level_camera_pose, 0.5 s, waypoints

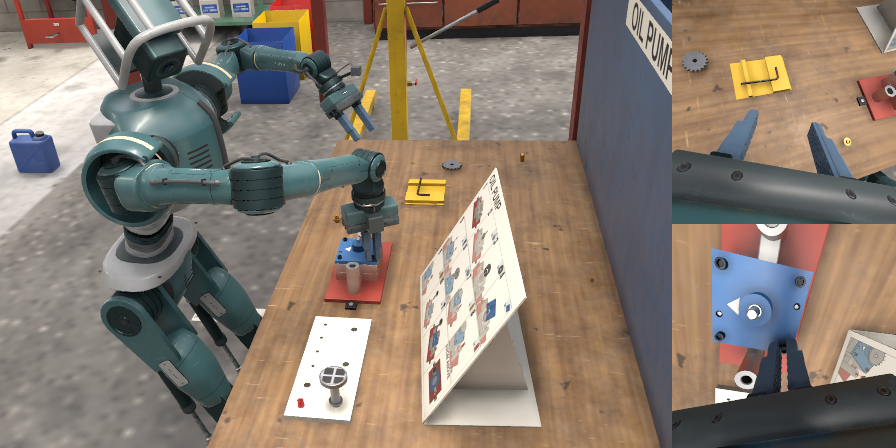R 16 808 1231, 0 100 0, 97 0 26, 8. L 16 709 1660, 53 77 -37, -57 0 -82, 59. Base. Camera 1743, -4 51 86, 100 8 0
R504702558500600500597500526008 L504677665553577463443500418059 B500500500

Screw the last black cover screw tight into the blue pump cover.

R504702558500600500561500421000 L504677665554576464444500417059 B501500500
